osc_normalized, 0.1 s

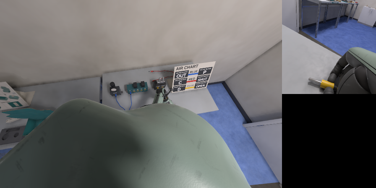R 526 -50 847, 33 -19 -93, -51 -86 -1, 1, tips 22 40 127, 25 69 130, 8 52 77, -13 50 69. Base. Camera 81 35 1801, 36 25 -90, 57 -82 0

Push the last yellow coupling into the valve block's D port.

[0.000, 0.000, 0.011, 0.000, 0.000, 0.000, 1.00, 0.003, 0.013, -0.007, 0.004, -0.011, -0.005, 0.000, 0.000, 0.000, 0.000, 0.000, 0.000, 0.000, 0.000, 0.000]
